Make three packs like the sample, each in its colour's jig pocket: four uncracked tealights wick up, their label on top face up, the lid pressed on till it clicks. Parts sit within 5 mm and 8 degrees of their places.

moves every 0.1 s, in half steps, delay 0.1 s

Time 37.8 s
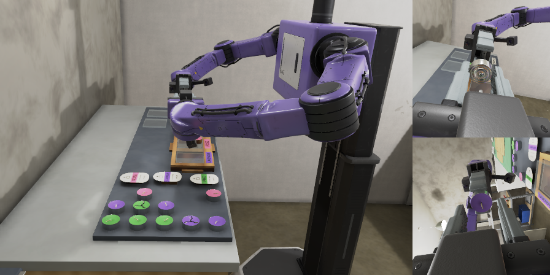C521 R486569514509500400500600500048e523551639 L487569508490500599599500510035e558545406

hold
R499500484
R499500468
R500500464
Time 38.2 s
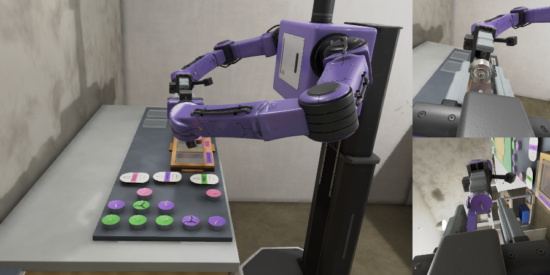C521 R486569513509500400500600500048e523551639 L487569508490500600600500510035e558545406

R499502472
hold
hold
hold
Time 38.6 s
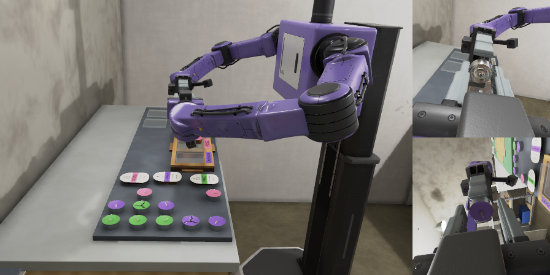C521 R486569509509500400500600500048e520552636 L487569508490500600600500510035e558545406

R502498500500500500484
hold
hold
R500500500
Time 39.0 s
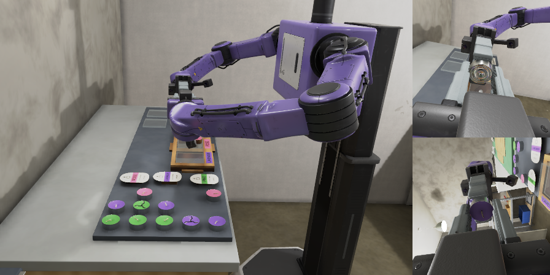C521 R486569509509500400500600500035e520552636 L487569508490500600600500510035e558545406

hold
hold
L502500500500500500511
hold
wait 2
